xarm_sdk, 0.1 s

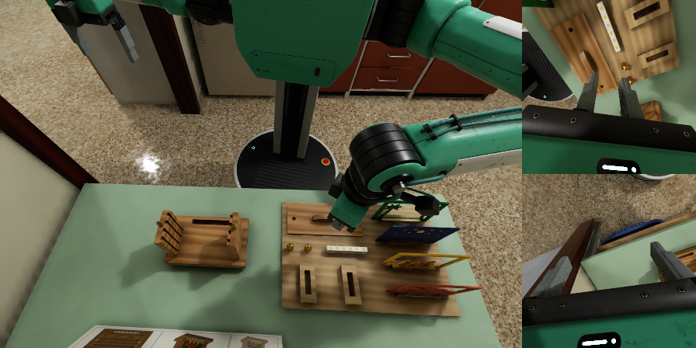R 345 -387 336, 0 0 -100, 0 100 0, 110. L 540 185 176, 0 0 -100, 93 -37 0, 29. Base. Camera 768 82 656, -51 -15 -85, -25 97 -2
right.set_servo_cartesian([345.0, -387.3, 335.9, 179.9, -0.1, -180.0])
right.set_gripper_position(850)
left.set_servo_cartesian([539.7, 184.9, 176.5, -179.9, 0.1, 68.0])
left.set_gripper_position(222)
base.move(0.0, 0.0, 0.0)

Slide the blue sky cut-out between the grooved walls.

right.set_servo_cartesian([344.8, -387.2, 336.2, 180.0, -0.1, -180.0])
left.set_servo_cartesian([525.6, 237.2, 173.1, -179.8, 0.1, 76.0])
base.move(0.0, 0.1, 0.0)
